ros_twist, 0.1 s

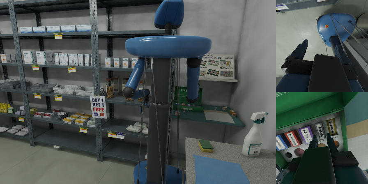R 561 -235 70, 20 0 -98, 4 -100 1, 33. L 130 210 17, 0 0 -100, -17 -98 0, 94. Base. Camera -1279 -303 594, 90 38 -23, 40 -92 2

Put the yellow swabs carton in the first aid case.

right_twist: {linear: {x: -0.078, y: -0.051, z: 0.045}, angular: {x: 0.01, y: -0.15, z: -0.55}}
right_gripper: {position: 0.067}
left_twist: {linear: {x: 0.000, y: 0.000, z: 0.000}, angular: {x: 0.00, y: 0.00, z: 0.00}}
left_gripper: {position: 0.094}
cmd_vel: {linear: {x: 0.000, y: 0.000}, angular: {z: 0.00}}
